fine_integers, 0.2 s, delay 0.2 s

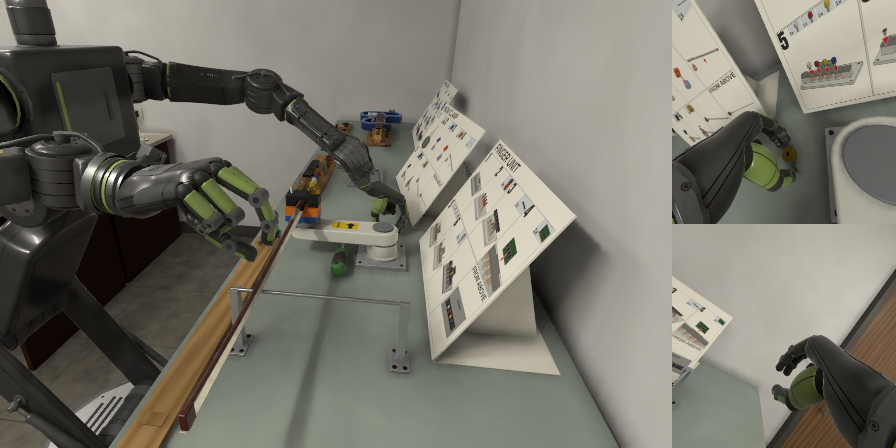R 540 -363 270, 72 -8 -69, 68 -9 72, 20, tips 15 29 124, 23 64 125, 7 65 125, -10 40 66, -22 39 59. L 681 217 22, 0 0 -100, -87 -49 0, 38, tips 15 -20 124, 24 -73 125, 6 -73 125, -10 -40 66, -22 -39 60. Base. Camera 673 -737 470, -12 90 -42, 99 14 1
53951,-36330,26972,18337,16233,7026,2009,1494,2924,12377,2342,6388,12513,670,6479,12493,-974,4035,6586,-2174,3936,5926,68111,21670,2172,-27100,15841,53,3752,1525,-2029,12437,2376,-7272,12495,609,-7290,12496,-969,-3976,6641,-2154,-3927,5986,0,0,0

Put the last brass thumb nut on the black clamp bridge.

53938,-36328,26975,18328,16236,7016,2013,1508,2920,12374,2337,6315,12513,669,6484,12490,-974,4035,6597,-2160,3937,5932,68156,21548,1878,-27103,15842,56,2535,1527,-3003,12388,2377,-6722,12495,609,-6640,12496,-971,-4026,6547,-2096,-3928,5889,12,-16,-1
